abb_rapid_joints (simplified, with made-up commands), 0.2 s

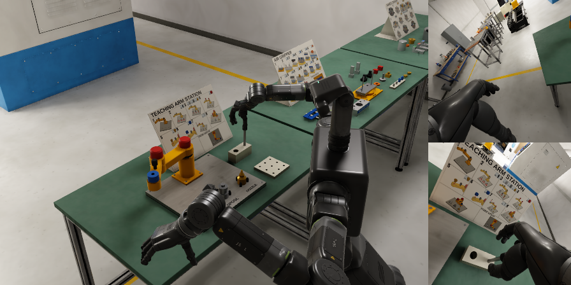R joints 83 91 -82 105 -120 69 -122, 417 -550 190, 0 1 -100, 78 -62 -1, 54, tips 15 12 124, 24 81 125, 6 81 125, -10 41 66, -21 39 60. L joints 5 99 25 100 96 -80 14, 401 477 383, 0 0 -100, -100 1 0, 96, tips 15 12 123, 21 -106 124, 4 -106 125, -13 -107 122, -28 -104 102. Torso joints 322. Base. Camera 83 1227 1234, 21 -82 -53, -97 -23 -3
T_ROB_R: MoveAbsJ [83.3,91.3,-81.5,105.2,-120.1,69.1,-121.9], v10, fine, tool0;
T_ROB_R: g_MoveTo 54.4;
T_ROB_R: Set_thumb [15.4,11.8,124.3];
T_ROB_R: Set_index [24.2,81.1,125.2];
T_ROB_R: Set_middle [5.9,81.3,125.3];
T_ROB_R: Set_ring [-9.8,40.5,65.7];
T_ROB_R: Set_little [-21.3,38.6,59.9];
T_ROB_L: MoveAbsJ [4.8,98.8,24.8,100.2,95.8,-79.7,13.5], v10, fine, tool0;
T_ROB_L: g_MoveTo 96.0;
T_ROB_L: Set_thumb [15.0,12.0,123.1];
T_ROB_L: Set_index [21.1,-105.7,124.2];
T_ROB_L: Set_middle [4.0,-106.2,125.3];
T_ROB_L: Set_ring [-12.6,-106.9,121.5];
T_ROB_L: Set_little [-28.1,-104.4,102.2];
Set_torso [321.9];
Set_base [0.0,0.0,0.0];

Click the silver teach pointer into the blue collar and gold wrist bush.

T_ROB_R: MoveAbsJ [81.5,94.7,-82.1,102.0,-118.8,64.3,-125.7], v300, fine, tool0;
T_ROB_R: Set_thumb [15.5,11.4,124.3];
T_ROB_R: Set_index [24.2,81.2,125.2];
T_ROB_R: Set_little [-21.1,38.6,60.0];
Set_base [0.1,-0.3,0.0];
